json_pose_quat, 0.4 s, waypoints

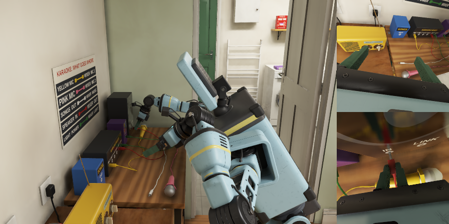R 633 -597 55, 46 2 -89, 1 -100 -1, 15. L 399 274 310, 73 -34 -59, -36 -93 9, 110. Base. Camera 278 1220 725, 7 -95 -29, -100 -7 -1
{"right": {"position": [0.633, -0.597, 0.055], "rotation": [0.007, -0.972, -0.003, -0.235], "gripper": 0.015}, "left": {"position": [0.399, 0.274, 0.310], "rotation": [0.124, 0.880, -0.143, 0.436], "gripper": 0.110}, "base": [0.000, 0.000, 0.000]}

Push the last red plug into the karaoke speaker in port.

{"right": {"position": [0.656, -0.595, 0.053], "rotation": [0.007, -0.971, -0.003, -0.240], "gripper": 0.000}, "left": {"position": [0.401, 0.274, 0.310]}}
